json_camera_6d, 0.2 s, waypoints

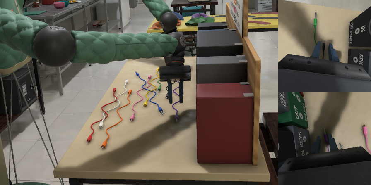R 132 26 1431, 1 98 -19, -99 3 11, 25. L 187 -215 2123, 20 65 73, 95 4 -29, 25. Base. Camera 567, -7 -94 -32
{"right": {"position": [0.132, 0.026, 1.431], "rotation": [-0.118, -0.192, -0.974, -0.993, 0.032, 0.114], "gripper": 0.025}, "left": {"position": [0.187, -0.215, 2.123], "rotation": [0.219, -0.756, 0.617, 0.955, 0.036, -0.295], "gripper": 0.025}, "base": [0.000, 0.000, 0.000]}

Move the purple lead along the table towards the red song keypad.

{"right": {"position": [0.132, 0.028, 1.431], "rotation": [-0.118, -0.192, -0.974, -0.993, 0.032, 0.114], "gripper": 0.025}, "left": {"position": [0.187, -0.215, 2.122], "rotation": [0.219, -0.756, 0.617, 0.955, 0.036, -0.295], "gripper": 0.025}, "base": [0.000, 0.000, 0.000]}
